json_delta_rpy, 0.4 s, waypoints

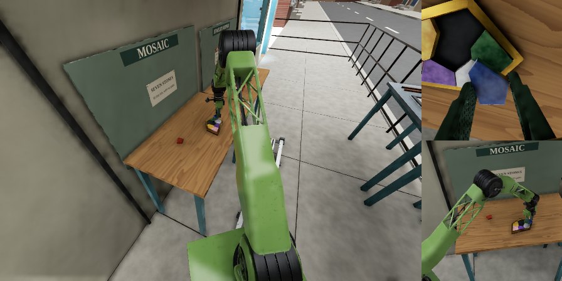R 982 -119 910, 0 0 -100, 100 -9 0, 41. Base. Head -14 44. Camera 20 175 1610, 70 -17 -70, -24 -97 0

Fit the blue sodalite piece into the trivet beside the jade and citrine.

{"arm": {"position": {"x": -11.8, "y": 54.1, "z": -13.3}, "rotation": {"roll": 0.3, "pitch": -0.2, "yaw": 37.1}, "grip": 0.34}, "base": {"forward": 0.1, "left": -0.1, "turn_left": 0.0}, "head": {"pan": -0.1, "tilt": 0.0}}
